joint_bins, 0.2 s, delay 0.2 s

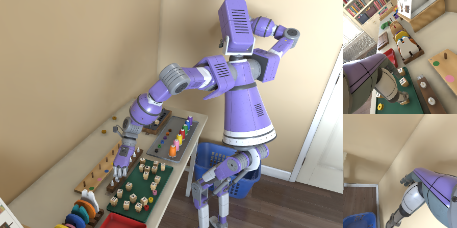R joints 23 114 18 111 102 -64 29, 452 -355 441, 0 0 -100, 100 0 0, 96, tips 15 -12 123, 21 106 124, 4 106 125, -13 107 122. L joints 67 119 -107 101 -120 50 -44, 26 678 97, 0 -1 -100, 64 -77 0, 26, tips 15 -19 124, 15 -76 126, 6 -43 74, -10 -40 66. Torso joints 462. Base. Camera -760 1061 893, 68 -55 -48, -59 -80 8

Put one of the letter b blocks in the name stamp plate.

128 128 128 128 128 128 128 255 128 128 128 128 128 128 128 128 128 128 128 128 136 117 103 103 126 100 121 69 128 128 128 128 128 128 128 128 128 128 128 128 128 128 128 128
